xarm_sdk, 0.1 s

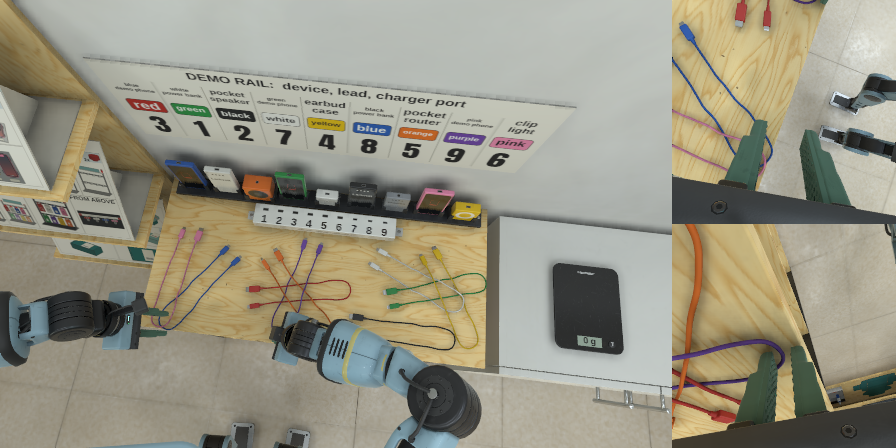R 428 -82 15, 5 42 -90, -99 14 1, 14. L 417 159 158, 6 -40 -91, -99 -14 0, 30. Base. Camera 388 -232 1123, 30 4 -95, 12 -99 0
right.set_servo_cartesian([427.7, -82.0, 15.2, 179.3, 25.2, -98.3])
right.set_gripper_position(109)
left.set_servo_cartesian([417.2, 158.8, 157.7, -179.8, -24.0, -81.8])
left.set_gripper_position(235)
base.move(0.0, 0.0, 0.0)

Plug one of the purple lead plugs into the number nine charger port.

right.set_servo_cartesian([427.6, -82.1, 15.2, 179.2, 25.1, -98.3])
right.set_gripper_position(0)
left.set_servo_cartesian([417.3, 158.8, 157.8, -179.8, -24.0, -81.8])
base.move(-0.2, 0.2, 0.0)
